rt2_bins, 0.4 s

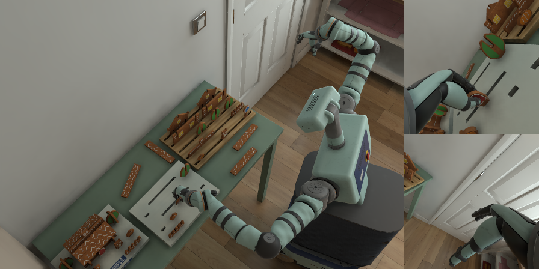R 379 -411 295, 0 0 -100, 87 -50 0, 81, tips 13 -10 103, 18 89 104, 3 90 105. L 654 393 68, 25 7 -97, -92 33 -22, 4, tips 12 -31 104, 17 -47 105, 3 -47 106. Base. Camera 223 1004 1647, 25 -50 -83, -92 -40 -4

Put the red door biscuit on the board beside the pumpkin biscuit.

0 128 128 128 128 128 128 0 128 128 128 128 128 128 128 128 128 134 130 125 121 157 125 255 128 128 128 128 128 128 128 128 128 128 128 128
